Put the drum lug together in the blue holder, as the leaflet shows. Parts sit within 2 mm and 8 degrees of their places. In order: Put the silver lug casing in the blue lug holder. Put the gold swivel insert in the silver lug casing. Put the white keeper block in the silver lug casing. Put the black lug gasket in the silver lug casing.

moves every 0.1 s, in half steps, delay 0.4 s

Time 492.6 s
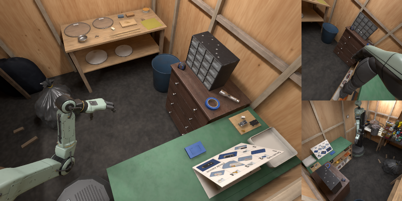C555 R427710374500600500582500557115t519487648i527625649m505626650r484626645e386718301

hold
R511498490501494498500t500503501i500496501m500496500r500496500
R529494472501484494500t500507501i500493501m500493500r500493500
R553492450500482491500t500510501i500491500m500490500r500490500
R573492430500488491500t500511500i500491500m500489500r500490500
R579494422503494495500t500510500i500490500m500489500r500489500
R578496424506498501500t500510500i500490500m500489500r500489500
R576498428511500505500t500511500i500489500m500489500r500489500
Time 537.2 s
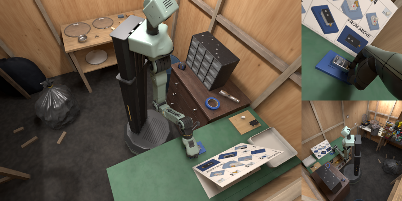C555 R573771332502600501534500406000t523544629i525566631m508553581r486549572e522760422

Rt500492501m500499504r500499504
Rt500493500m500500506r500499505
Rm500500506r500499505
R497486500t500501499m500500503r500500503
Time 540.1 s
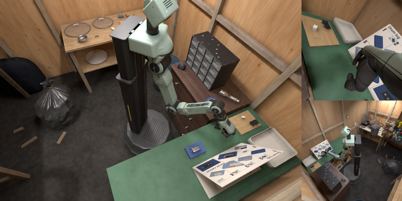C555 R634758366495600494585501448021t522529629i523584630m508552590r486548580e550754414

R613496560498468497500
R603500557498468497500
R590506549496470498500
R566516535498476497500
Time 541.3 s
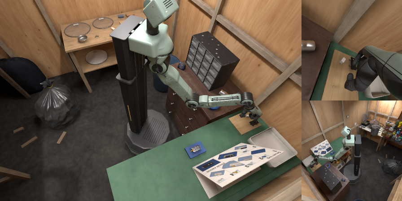C555 R688761395500599486600501501021t522529629i523584630m508552590r486548580e581736417

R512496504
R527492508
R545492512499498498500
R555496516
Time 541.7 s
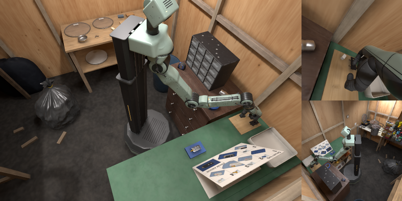C555 R688761395500599486600500501021t522529629i523584630m508552590r486548580e581736417

R544504514500498500500
R528508509
R513506505
hold
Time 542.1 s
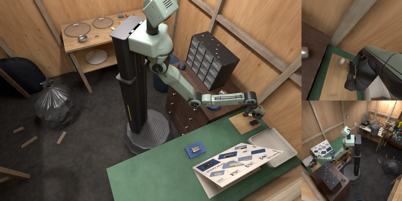C555 R696760397500599486600500502021t522529629i523584630m508552590r486548580e585732417

R500500500
hold
R501502502
R508516514500502500500
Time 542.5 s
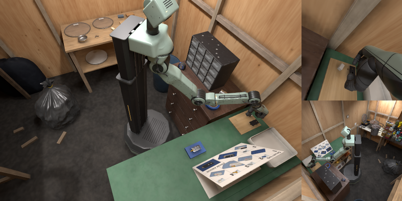C555 R701761398500599486600500503021t522529629i523584630m508552590r486548580e590728417

R512534528
R512546528499502498500
R507546517499502498500
R500528507
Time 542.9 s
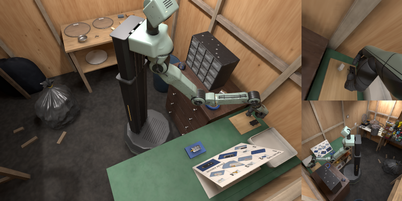C555 R701762399500599486600500502021t522529629i523584630m508552590r486548580e590728417

R498508501
R500500500
hold
Rt500501500i500499500
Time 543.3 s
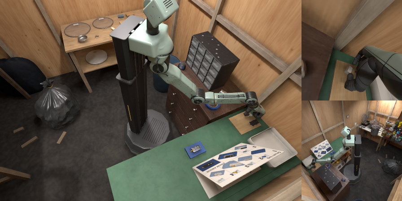C555 R704770404500599486600500501021t522529629i523584630m508552590r486548580e590729420

Rt500505500i500495500
hold
Ri501495500
Rt500502500i501495500
Ri501495500
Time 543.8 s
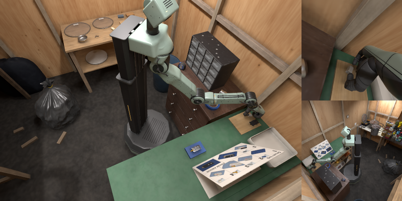C555 R704772404501599486600500501021t522529629i523584630m508552590r486548580e589729421

Rt500502500i500495500
Rt500503500i500495500
Rt500504500i500495500
Rt500501499i500499499
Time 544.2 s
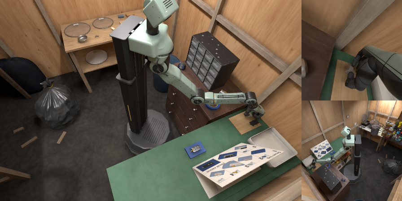C555 R704771404501599486600500501012t522534629i524578630m508552590r486548580e589729421

Rt501503497i501496497m500500497r500500498
Rt501506496i501494496m500499496r500500496
R500498500i501493497
R496480498t500507497i502492497m500500496r500500496
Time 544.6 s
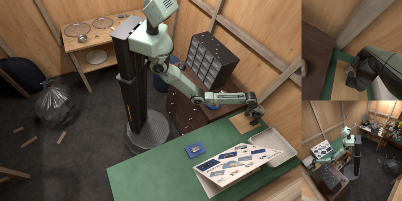C555 R704771404501599486600499501009t522535630i524574631m508552590r486548580e589729421

R492460496m500500496r500500497
R488456494m500500496r500500497
R487460492i501492496m500500496r500501497
R491474494
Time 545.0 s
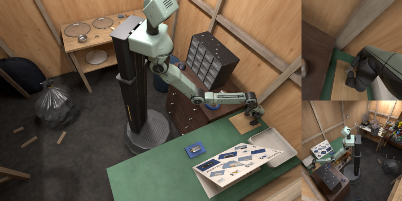C555 R703771404500599486600500501008t523535629i524574631m508552586r486548576e589729421

Rm500500496r500501497
hold
Rm500501497r500501497
R499498498
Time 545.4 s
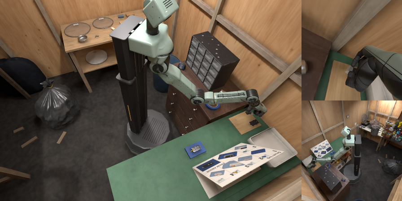C555 R701762402501599486600499501009t523535629i525574631m508552581r486549572e589729420

R485486493503508500500
R467472481506516498500m500501499r500502499
R438474463508522497500
R409484446508526497500
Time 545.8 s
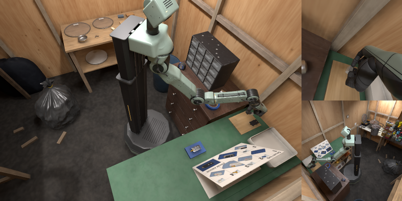C555 R701762402501599486600500501009t523535629i524574631m508552577r486550569e589729420

R394496439509526499500
R391500437507526500500
R391502437506524498500
R391502437506524498500
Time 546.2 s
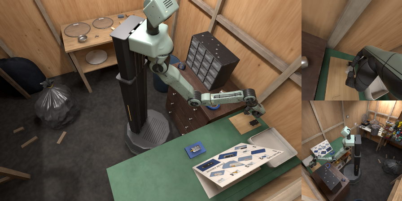C555 R691757397501600490599498488009t523535629i524574631m508554576r486552567e585733418

R391502437506524498500
R391502437508524497500
R389502438508526497500
R388500437506526498500
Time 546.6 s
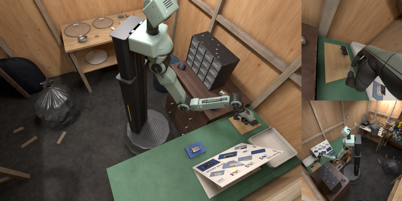C555 R670756385503600495596496471009t523535629i524574631m508554576r486552567e568745415

R388498437506524498500
R389496438505524497500
R389496438505526497500
R391496437505526497500
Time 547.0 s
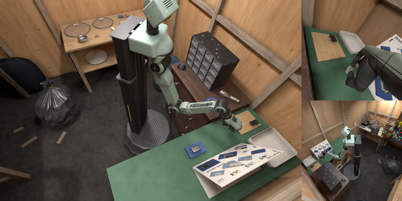C555 R643756370507600500587494451009t523535629i524574631m508554576r486552567e552753414

R391496437504524495500
R389496438504524495500
R389496438504526495500
R390496440504526495500
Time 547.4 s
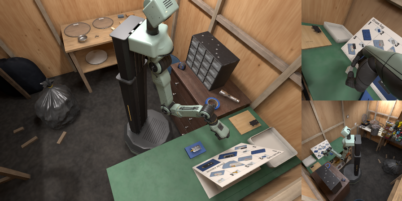C555 R618755357511599503576493435009t523535629i524574631m508554576r486552567e539757414

R399502446504526495500
R412508451501524494500
R439518465500518497500
R465526481500512497500
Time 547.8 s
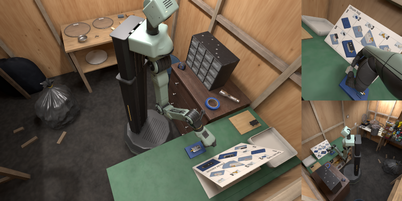C555 R594754343518598503562492422009t523535629i524574631m508554576r486552567e528759415

R484520491
hold
R499500498500502503500
hold
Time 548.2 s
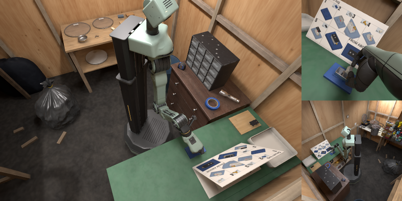C555 R578757334522597502549491413009t523535629i524574631m508554576r486552567e522760417

hold
R502512503492504489500
R503522508485506479500
R501522509489504484500
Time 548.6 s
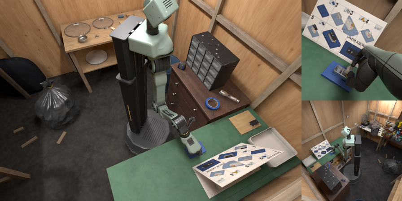C555 R577758334522597502547491412009t523535629i524574631m508554576r486552567e521760419

R499516506495502489500
R500512500
R499508498
R500504503
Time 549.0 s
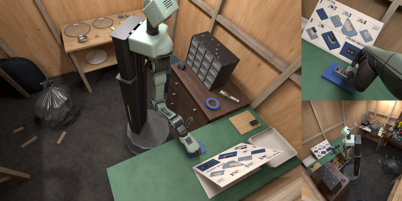C555 R577761334531595495544481412009t523535629i524574631m508554576r486552567e518761427

R499502506501500502500
R500502500513500505500
R503506493524500510500
R504508492521500510500
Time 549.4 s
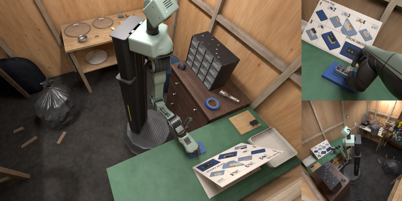C555 R577763334534594494542479412009t523535629i524574631m508554576r486552567e516761432

R502506496511500505500
R499502498502500506500
R498500501499500508500
R503502500495500511500
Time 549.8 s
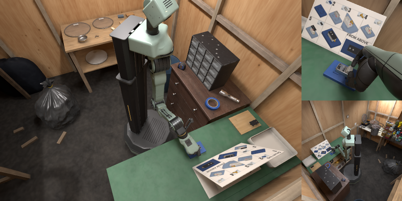C555 R578765334530595504543491410009t523535629i524574631m508554576r486552567e518761426

R506502501492500513500
R507502503490500521500
R508502504489500530500
R509502503487500534500
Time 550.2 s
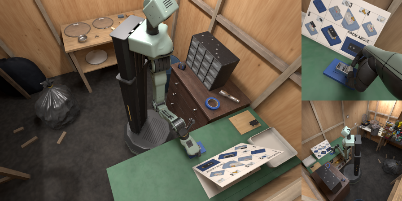C555 R577765334524597506543495410009t523535629i524574631m508554576r486552567e520761422

R509504503486500532500
R508506504487500531500
R508506504488500528500
R505504504493500517500
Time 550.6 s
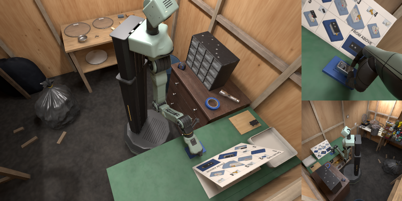C555 R578766335506600498544496410009t523535629i524574631m508554576r486552567e522760421

R501502502
hold
hold
R497488500500498497500
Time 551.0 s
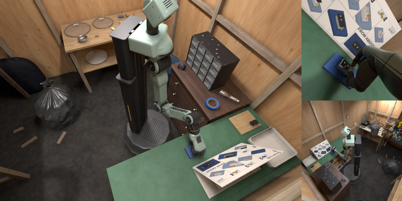C555 R579767335485598489545497411009t522535629i524574631m508554576r486552567e525760421

R496474498503498493500
R491468497508500480500
R484470494510500469500
R481474494510498469500
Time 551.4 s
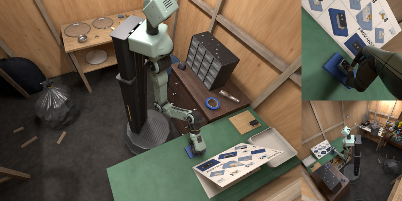C555 R579767335484598489545497411009t523535629i524574631m508554576r486552567e526760421

R484480494508498477500
R492490496505500487500
hold
hold
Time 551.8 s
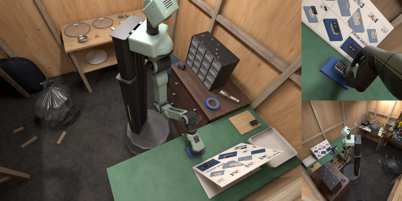C555 R577760334501600494545494411009t523535629i524574631m508554576r486552567e525760419

hold
R500506503497500485500
R501512504495500469500
R499514506496500463500
R501514504496500466500
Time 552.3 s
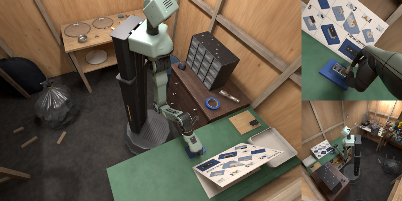C555 R576758334509600497545493411009t523535629i524574631m508554576r486552567e523760418

R501516502496500476500
R501514502496500488500
R500510500
R498506501
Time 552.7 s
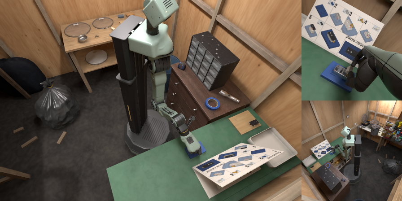C555 R577760334527596495543483411009t523535629i524574631m508554576r486552567e518761427

R498504504
R498502504501500502500
R502502499513500505500
R504506492524500510500
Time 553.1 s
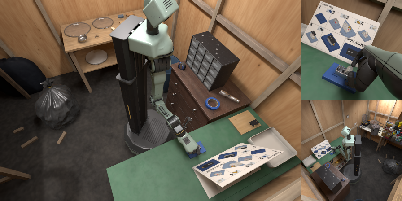C555 R578763335538592493541477412009t523535629i524574631m508554576r486552567e516761434

R504508492521500510500
R502506496
R500502500502500506500
R498500501499500508500
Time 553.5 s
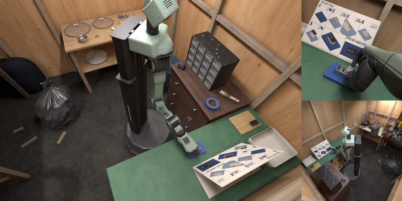C555 R577764335537593495541479411009t523535629i524574631m508554576r486552567e516761432

R503502500495500511500
R503502500493500515500
R507502503490500521500
R508502504488500528500
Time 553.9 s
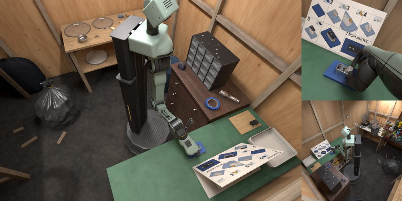C555 R578765334531595506542492410009t523535629i524574631m508554576r486552567e519761425

R509504506486500532500
R511504505487500534500
R509506503487500534500
R508506504488500528500
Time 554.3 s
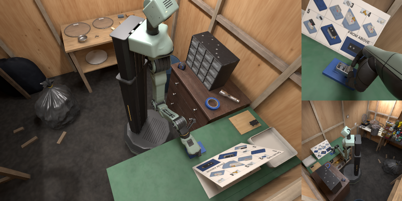C555 R578766334520598501543492410009t523535629i524574631m508554576r486552567e520761424

R504502502491500516500
hold
hold
Rt501505498i501494497
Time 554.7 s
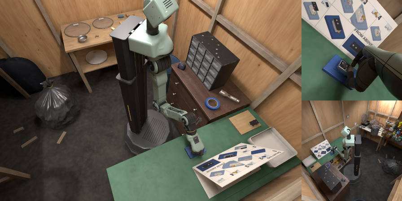C555 R579767335498600492544494410009t523535629i524574631m508554576r486552567e523760423

Rt500502499i500498499
Rt500499500i500501500
hold
Rt500498500i500501500
Rt500498500i500502500
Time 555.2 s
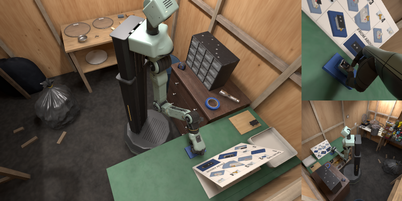C555 R579767335488598487545494411009t523535629i524574631m508554576r486552567e524760423

Rt500496501i500504500
Rt500494500i499506500m500499504r500498503
Rt500497500m500499507r500497507
Rt500501500m500501508r500497508
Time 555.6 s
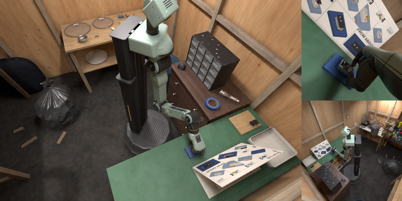C555 R579767335488598487545494411011t523535629i524575631m508554576r486552567e524760423

R500498500t500502500m500500507r500498508
R497486500m500500506
R496472498m500499505r500500504
R492468496
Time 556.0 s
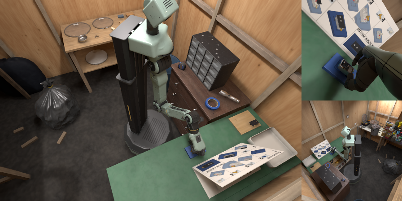C555 R579767335488598487545494411019t523529629i524580631m508553579r486550570e524760423

R488474494
R492486496
R497496500
hold
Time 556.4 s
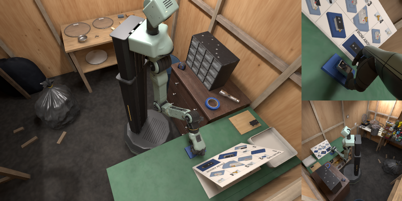C555 R578764335488598487545493411017t522531629i523581631m508553588r486548578e525760421

R500500500
R503496500t500499500i500502500
R517484507502500499500t500495500i499505500
R541474517503500498500t500492501i499507499
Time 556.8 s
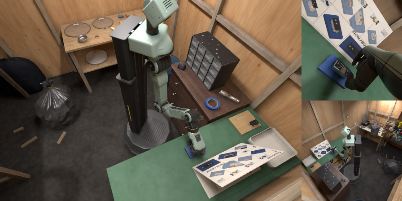C555 R577760334488598487545493411017t522531629i523581631m508553589r486548580e526760419

R575480531503498498500t500494500
R603492543503498498500
R615500549503500498500
R618504550505500497500
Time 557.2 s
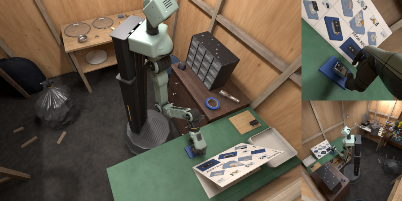C555 R580758335489599488545494411021t522528629i523585631m508553589r486548580e527760418

R618506550
R618506550504498495500
R618506550504498495500
R618504550504500495500
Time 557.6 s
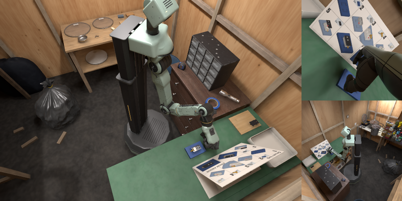C555 R599756343490599489545495411028t522524629i522588630m508553589r486548580e537757415

R618502550504500495500
R618502550504498495500
R619502549504498495500
R619500549504498495500
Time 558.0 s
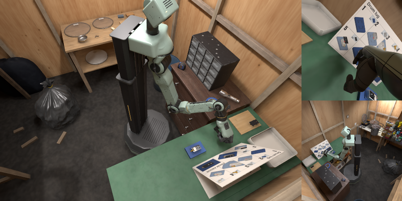C555 R625758355492599492545497411028t522524629i522589630m508553589r486548580e551753415

R618498550504500495500
R616498548503500493500
R612498546503498493500
R609498544504498495500
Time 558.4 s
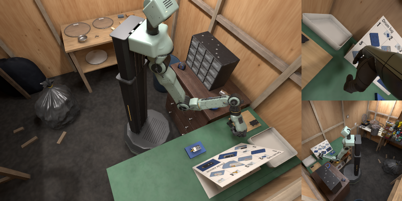C555 R655759367494600495546498411028t522524629i522589630m508553589r486548580e567746416

R601502540504500495500
R590508535503500493500
R567518526503498493500
R542526515
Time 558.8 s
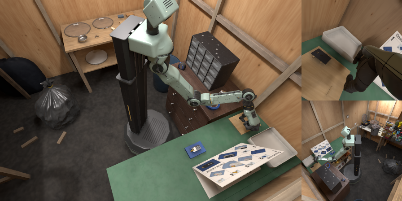C555 R681758378496600498546499411028t522524629i522589630m508553589r486548580e584734419

R519522506
hold
hold
hold
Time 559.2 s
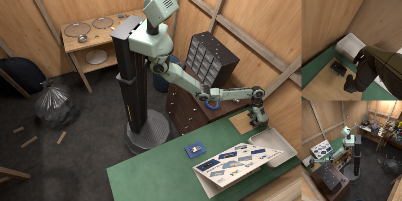C555 R698761386498600500546500411028t522524629i522589630m508553589r486548580e597721422

R500502497
hold
R506504501
R517520507
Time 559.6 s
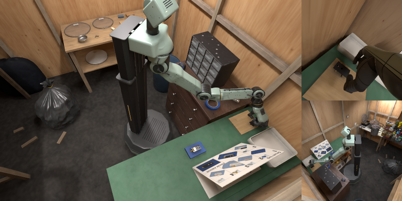C555 R700763387500600500546500411028t522524629i522589630m508553589r486548580e598719422

R525538512502502499500
R520544511
R512538506
R504520502
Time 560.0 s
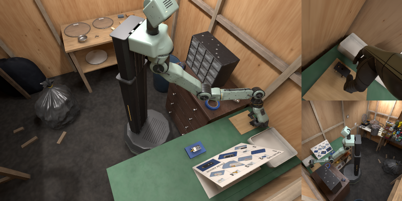C555 R700764386500600500546500411028t522524629i522589630m508553589r486548580e598719422

hold
hold
hold
Rt500503500i500498501
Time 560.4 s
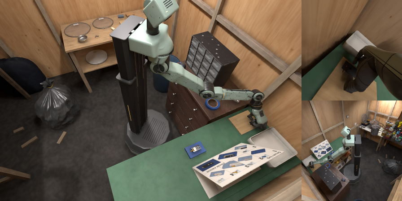C555 R705773389500600500546501411028t522524629i522589630m508553589r486548580e601714423

Rt500505500i500496501
Rt500505500i500495501
Rt500504500i501495500
Ri501494500
Rt500502500i501494500
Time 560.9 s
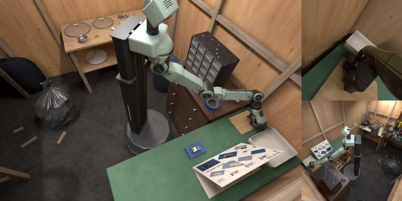C555 R705773389500600500546500411027t522524629i522588630m508553589r486548580e601715423

Rt500499500i500499500
Rt500500499i500499499m500500499r500500499
Rt500502498i500498498m500500496r500500496
hold
